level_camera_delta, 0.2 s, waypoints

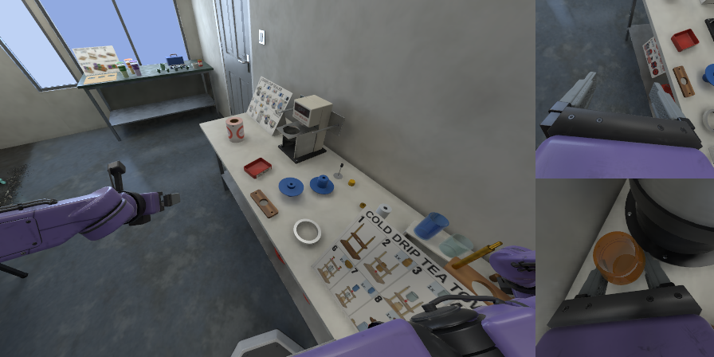R 777 648 122, 60 74 -30, -45 1 -89, 61. L -318 414 334, -11 71 70, 99 0 16, 94. Base. Camera 685, 0 70 71, 100 0 0

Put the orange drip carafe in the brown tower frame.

R475474508503554501490 L499500500500500500500 B500500500
